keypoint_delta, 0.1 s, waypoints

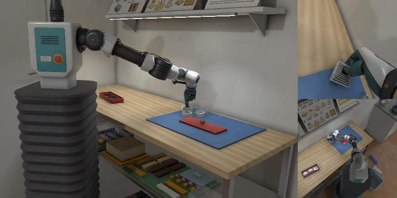R 246 465 1683, 0 100 0, 6 0 100, 0, tips 15 39 124, 16 56 125, 7 43 68, -9 40 60, -21 39 54. Base. Camera 500, 0 25 97, 100 -1 0

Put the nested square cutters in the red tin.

R500470500500500496500500505t502511496i502489496m500500496r500501497l500501497 B500500501
